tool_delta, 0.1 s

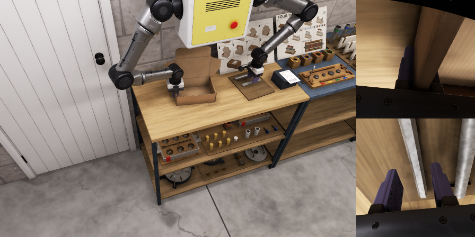R 484 1101 1324, -1 100 0, -41 0 91, 42. L -4 1125 1196, 0 100 0, 99 0 14, 9. Base. Camera 1153, 1 75 66, 100 -1 0

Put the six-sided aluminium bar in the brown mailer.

R499501521500500500500 L500500500500500500491 B500500500
